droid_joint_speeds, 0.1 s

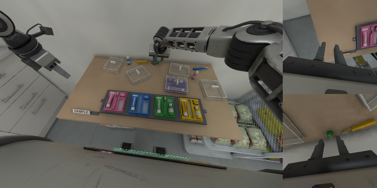R joints 88 4 -110 53 -106 57 -117, 649 -36 44, 49 -3 -87, 6 100 0, 36. L joints 108 89 -104 119 91 -83 5, 368 378 137, 16 -7 -98, -42 -91 0, 26. Torso joints 390. Base. Head 7 56. Camera 110 8 429, 55 7 -83, 12 -99 0

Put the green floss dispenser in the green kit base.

[0.00, 0.03, -0.02, 0.06, -0.04, -0.04, 0.06, 0.67, 0.00, 0.00, 0.00, 0.00, 0.00, 0.00, 0.00, 0.77, 0.000, 0.000, 0.000, 0.00, 0.00, 0.00]
